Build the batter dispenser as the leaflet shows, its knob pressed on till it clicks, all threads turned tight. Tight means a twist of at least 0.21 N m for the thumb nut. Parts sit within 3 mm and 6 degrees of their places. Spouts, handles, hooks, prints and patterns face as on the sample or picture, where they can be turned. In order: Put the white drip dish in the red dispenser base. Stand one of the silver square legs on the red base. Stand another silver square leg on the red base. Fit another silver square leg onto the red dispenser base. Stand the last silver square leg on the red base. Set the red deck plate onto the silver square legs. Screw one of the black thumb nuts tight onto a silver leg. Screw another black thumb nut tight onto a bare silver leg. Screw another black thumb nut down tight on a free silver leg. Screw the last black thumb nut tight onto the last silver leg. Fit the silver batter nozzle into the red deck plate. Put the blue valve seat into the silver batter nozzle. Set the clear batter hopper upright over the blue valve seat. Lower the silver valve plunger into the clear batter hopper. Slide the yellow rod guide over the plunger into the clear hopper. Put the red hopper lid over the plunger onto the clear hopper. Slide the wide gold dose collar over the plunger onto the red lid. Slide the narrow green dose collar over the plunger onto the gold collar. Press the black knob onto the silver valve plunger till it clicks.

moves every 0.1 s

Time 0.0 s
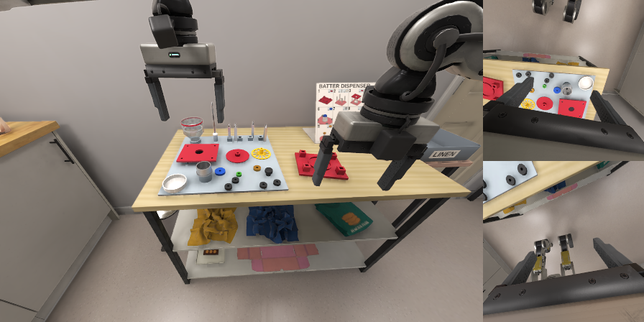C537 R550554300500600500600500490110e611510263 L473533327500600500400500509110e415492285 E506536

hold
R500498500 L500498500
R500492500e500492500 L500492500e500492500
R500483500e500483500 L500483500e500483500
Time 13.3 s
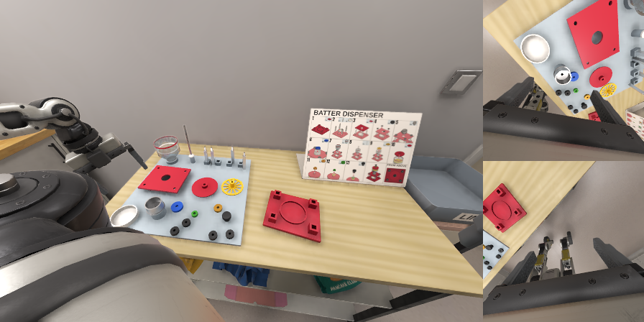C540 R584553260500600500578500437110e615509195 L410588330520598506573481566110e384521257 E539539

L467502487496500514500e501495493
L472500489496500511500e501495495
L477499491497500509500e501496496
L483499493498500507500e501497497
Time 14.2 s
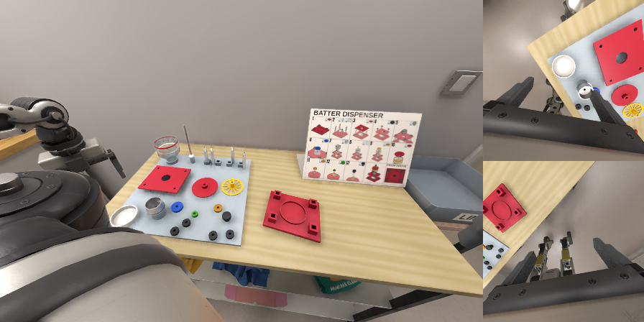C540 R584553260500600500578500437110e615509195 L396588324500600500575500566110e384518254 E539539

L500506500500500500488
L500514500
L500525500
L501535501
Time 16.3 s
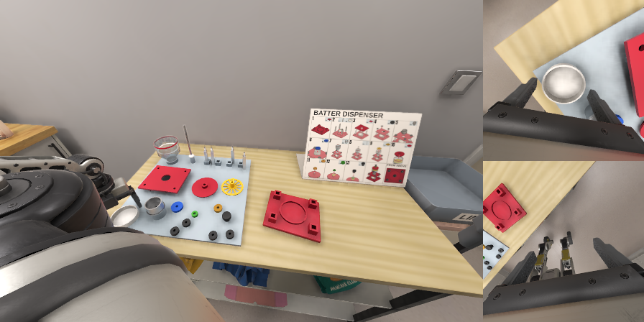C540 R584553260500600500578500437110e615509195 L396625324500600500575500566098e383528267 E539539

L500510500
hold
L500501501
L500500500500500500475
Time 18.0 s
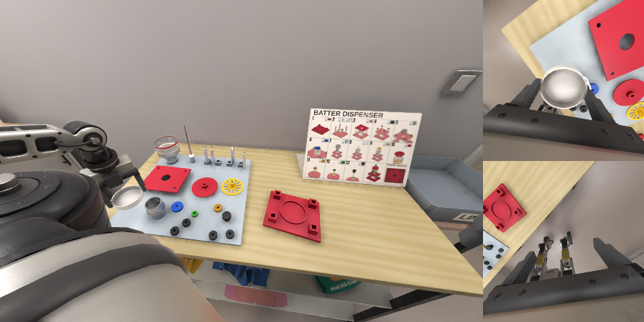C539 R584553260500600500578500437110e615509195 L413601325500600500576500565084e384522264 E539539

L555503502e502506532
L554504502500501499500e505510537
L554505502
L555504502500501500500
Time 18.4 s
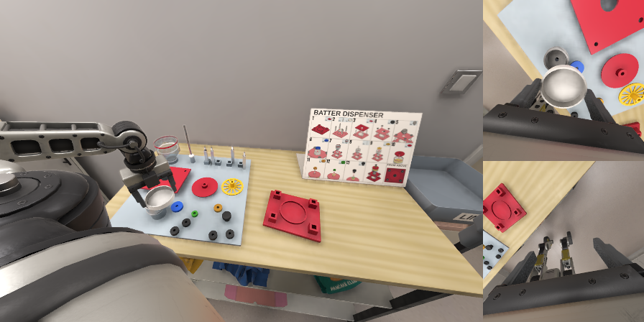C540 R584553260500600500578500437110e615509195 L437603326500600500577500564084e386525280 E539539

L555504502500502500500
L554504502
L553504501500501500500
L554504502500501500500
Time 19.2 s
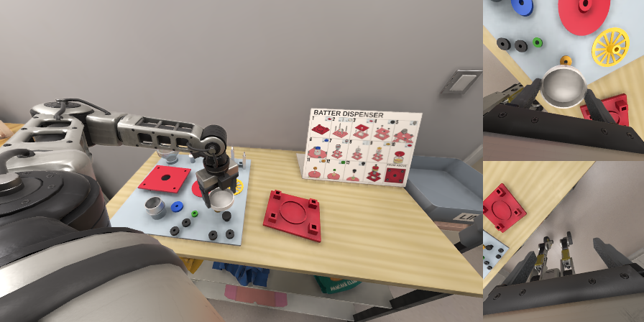C540 R584553260500600500578500437110e615509195 L485607327500600500580500560084e415538321 E539539

L555504502500501499500e552506528
L554504502500501499500e551508522
L554504502500502500500e551510517
L554504501e553507513
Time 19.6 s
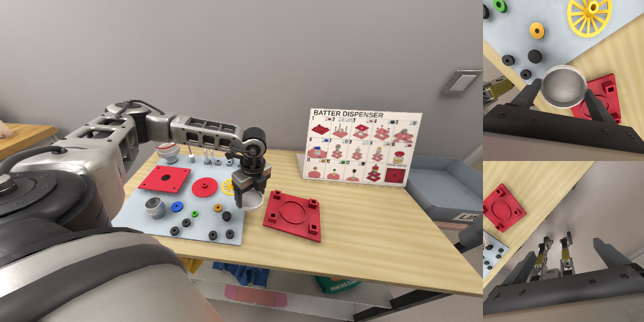C540 R584553260500600500578500437110e615509195 L509609328500600500581501559084e438542331 E539539

L554504501501501499500e553506508
L554504502501501499500
L553505502500502499500
L550510502
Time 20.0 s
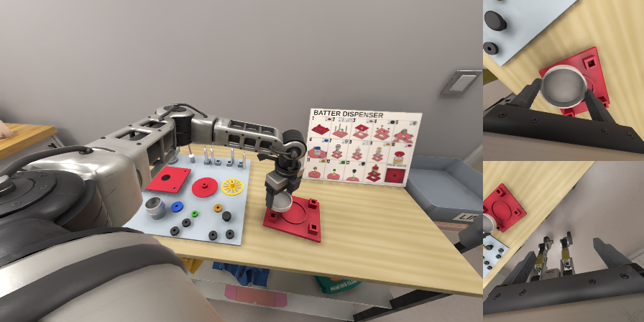C540 R584553260500600500578500437110e615509195 L533611329500600500582500557084e462545333 E539539

L543515502
L526514501
L510511500
L502507501500501500500
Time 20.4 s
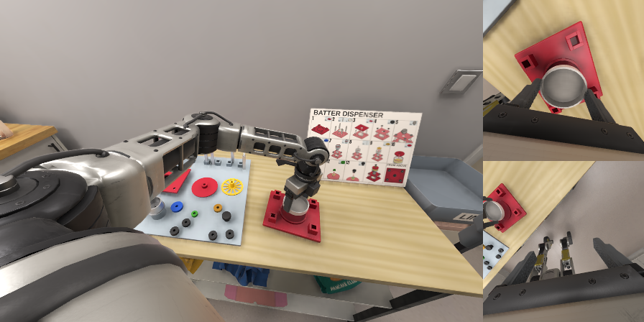C540 R584553260500600500578500437110e614509195 L546616329500600500582500557084e475548331 E539539

L500504501500501500500
hold
L499501500
hold
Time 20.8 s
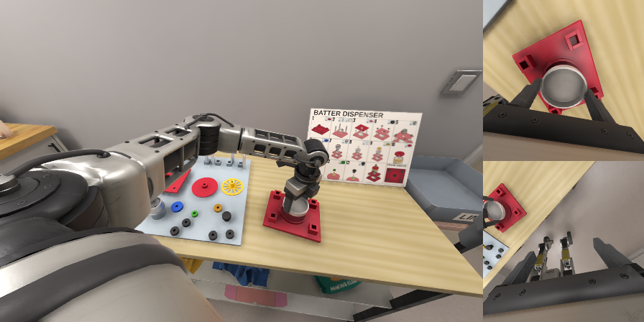C540 R584553260500600500578500437110e615509195 L546617330500600500583500556084e475549330 E539539

hold
hold
L500504499
L499509499
L499512499
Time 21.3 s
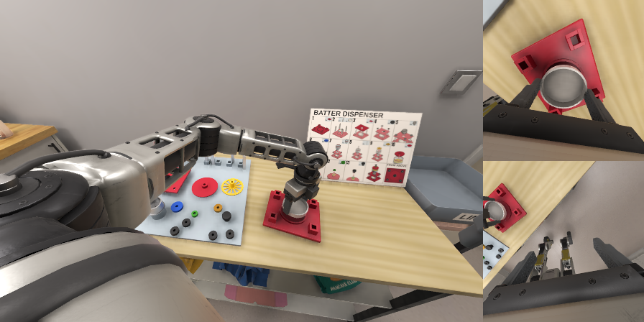C540 R584553260500600500578500437110e615509195 L546619329500600500583500556084e475550330 E539539

L500513500
L500510500
L500507499
L500505500
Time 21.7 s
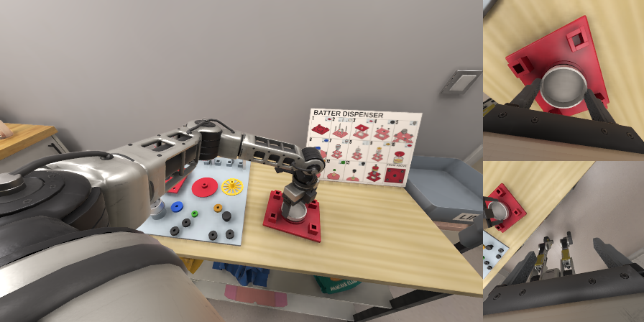C540 R584553260500600500578500437110e615509195 L546624329500600500583500556084e475552329 E539539

L500505500
L500505500
L500505500
L500503500
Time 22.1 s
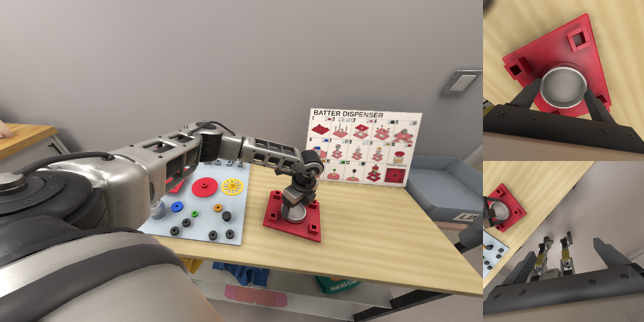C540 R584553260500600500578500437110e615509195 L546626329500600500583500556084e476553329 E539539

hold
hold
L500502500501500500514
hold
hold
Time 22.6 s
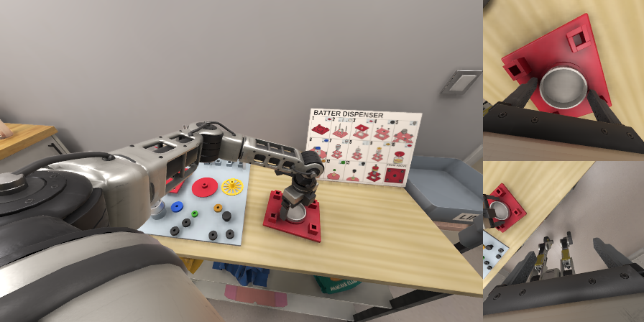C540 R584553260500600500578500437110e615509195 L546627329500600501583500556098e476553329 E539539

hold
L500496500
L500489500
L496481505500502500460
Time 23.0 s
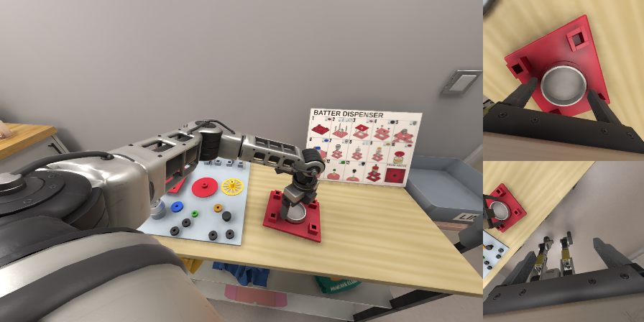C540 R584553260500600500578500437110e614509195 L545623329500600501583500556098e475552329 E539539

L488475515501505501460
L481474526503508502460
L475477534504511502467
L472482538504513502500
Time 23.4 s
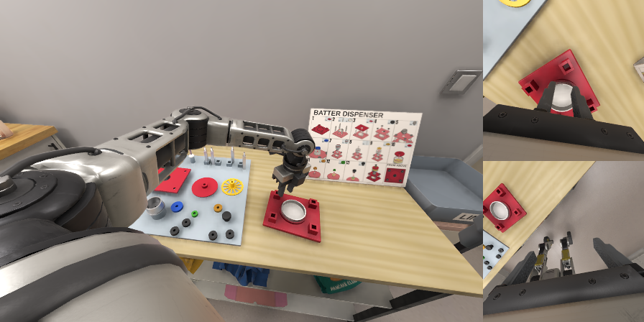C540 R584553260500600500578500437110e614509195 L536613342498600505590499544031e468546332 E539539

L471485539504514502500
L471487540504514502500
L470488541505513502500
L470489541505513502500
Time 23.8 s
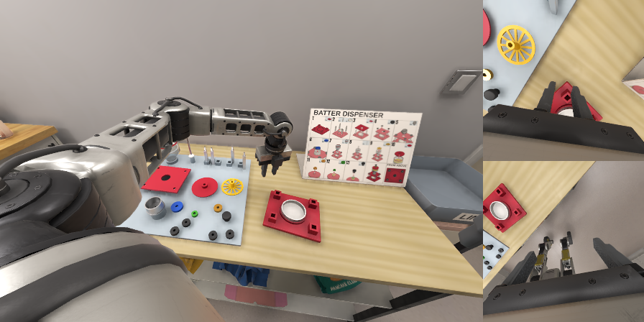C540 R584553260500600500578500437110e615509195 L523607360497599513597500524031e457542334 E539539

L471490541505514501500e478491500
L471491541505514501500e479491499
L471491541506514501500e479493498
L472492540506514500500e481494498
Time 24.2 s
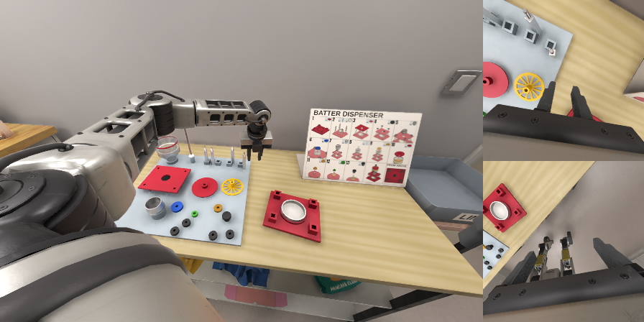C540 R584553260500600500578500437110e615509195 L510603378500598521600500503031e448538334 E539539

L473493538505513500500e483497497
L479494530504510500500
L487498518502507500500
L494500508
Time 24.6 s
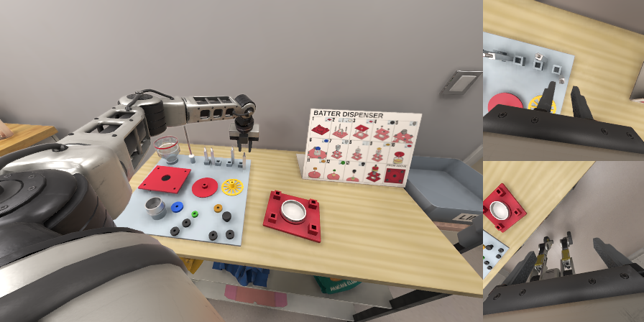C540 R584553260500600500578500437110e615509195 L503601388503597525599500490031e443538333 E539539

L497501504501501500500
hold
hold
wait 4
L500501501500498500500
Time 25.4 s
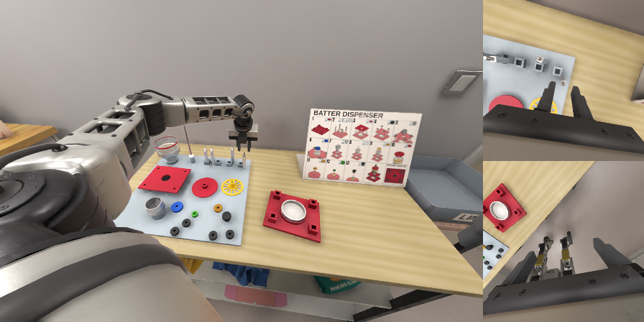C540 R584553260500600500578500437110e615509195 L502602389503597526599500489031e443538333 E539539

L500502502500495500500
L500504502500491500500
L500505503500487500500
L500505503500486500500
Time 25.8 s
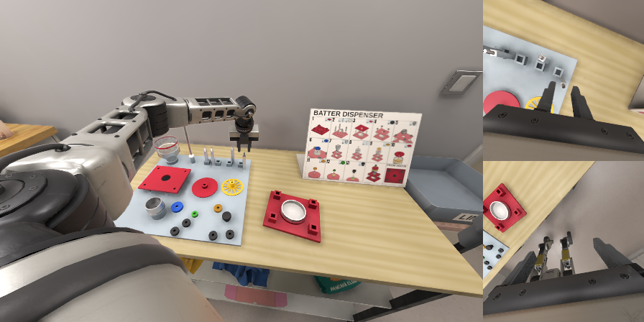C540 R584553260500600500578500437110e615509195 L502603390501597526600500499031e445538333 E539539

L501506502500488500500
L500510501500492500500
L500514501500496500500
L500518501500498500500
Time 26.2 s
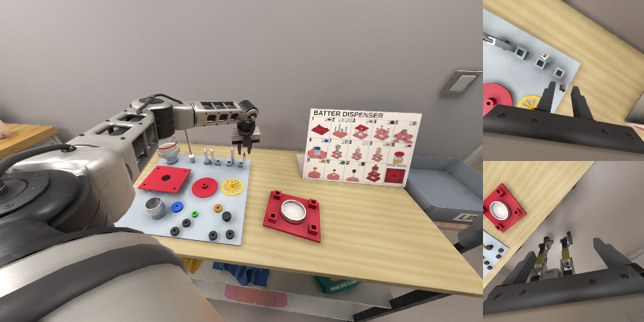C540 R584553260500600500578500437110e615509195 L502607391497597525599500515031e448540333 E539539

L500522500
L500522500
L500520500
L500512500
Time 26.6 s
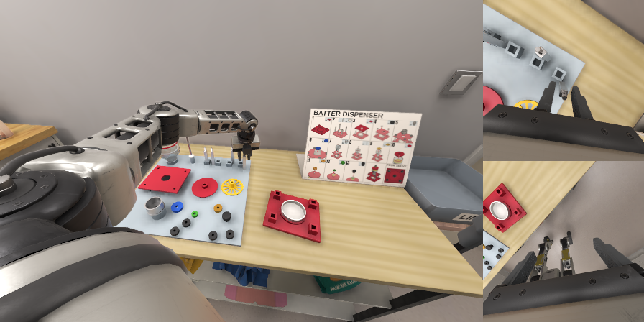C540 R584553260500600500578500437110e615509195 L502617391496597525599500516031e450544333 E539539

L500505500
hold
hold
L500500500500500500469
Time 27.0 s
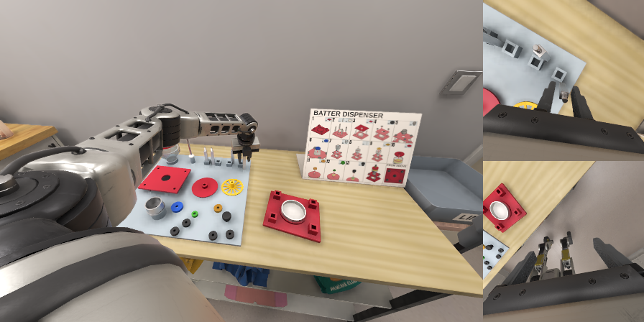C540 R584553260500600500578500437110e615509195 L502618391496597525599500516031e450545333 E539539

hold
hold
hold
L500499500
L500493500
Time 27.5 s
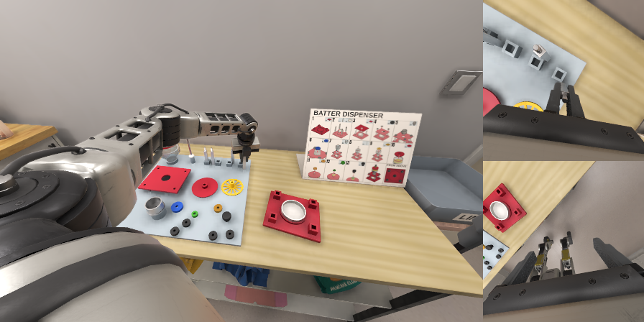C540 R584553260500600500578500437110e615509195 L502618391496597525599500516012e450545333 E539539

L500486500
L500479500
L501476498
L507479493500502500500
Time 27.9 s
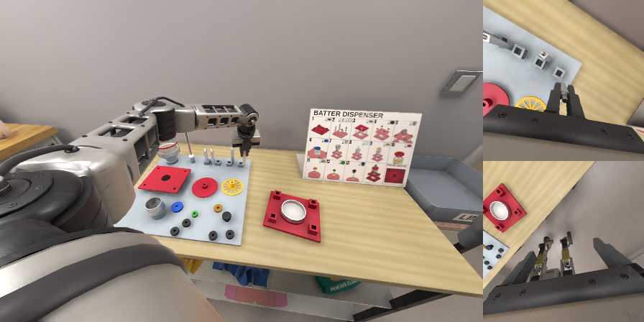C540 R584553260500600500578500437110e615509195 L502609391497597526599499515012e448542333 E539539

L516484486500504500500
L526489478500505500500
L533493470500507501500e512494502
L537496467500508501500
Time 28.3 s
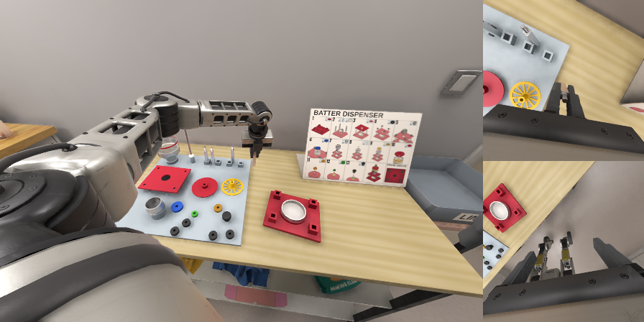C540 R584553260500600500578500437110e615509195 L513604382498597526600500508012e451539334 E539539

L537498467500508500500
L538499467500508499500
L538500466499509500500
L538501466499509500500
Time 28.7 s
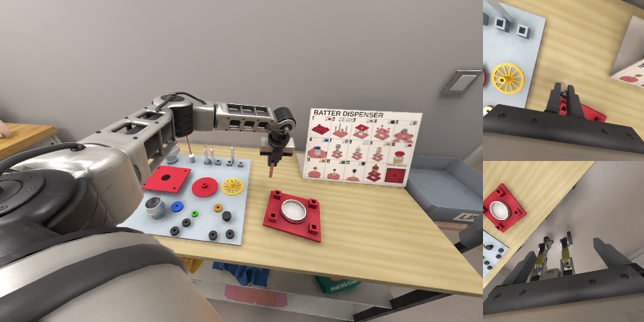C540 R584553260500600500578500437110e615509195 L529603367501597526600500495012e460539334 E539539

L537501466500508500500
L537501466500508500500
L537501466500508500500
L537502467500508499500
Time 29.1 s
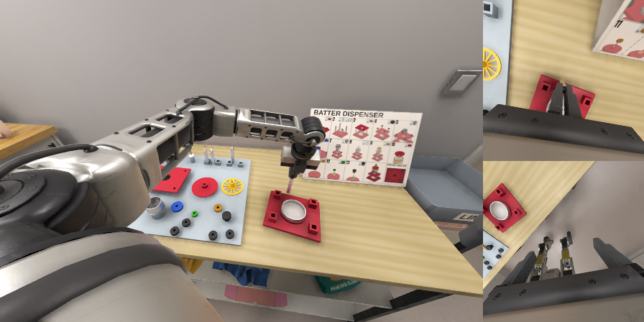C540 R584553260500600500578500437110e614509195 L548604350505597525598500481006e472540333 E539539

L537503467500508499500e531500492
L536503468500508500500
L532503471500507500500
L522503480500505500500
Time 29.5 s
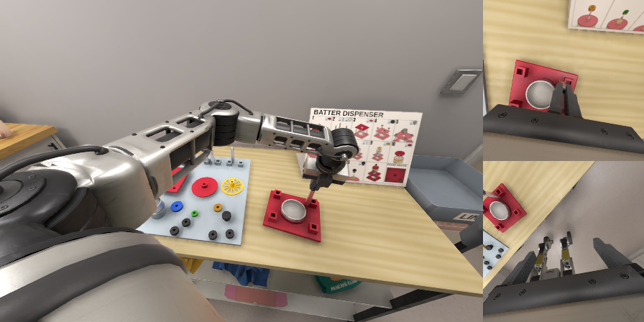C540 R584553260500600500578500437110e614509195 L561605338507597525596500471006e486540328 E539539

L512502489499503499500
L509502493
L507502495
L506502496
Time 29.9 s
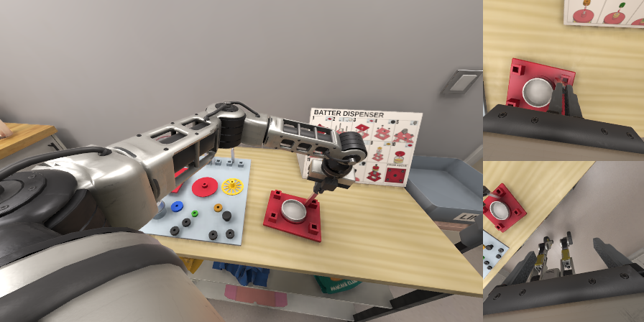C540 R584552260500600500578500437110e615509195 L564606335506597525595502469007e490541327 E539539

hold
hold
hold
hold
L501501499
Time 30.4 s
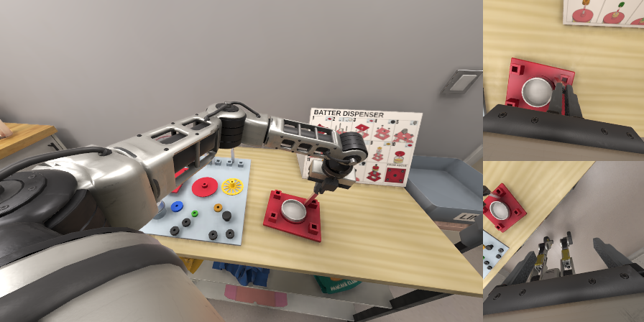C540 R584552260500600500578500437110e615509195 L564606335506597525595502469007e490541326 E539539

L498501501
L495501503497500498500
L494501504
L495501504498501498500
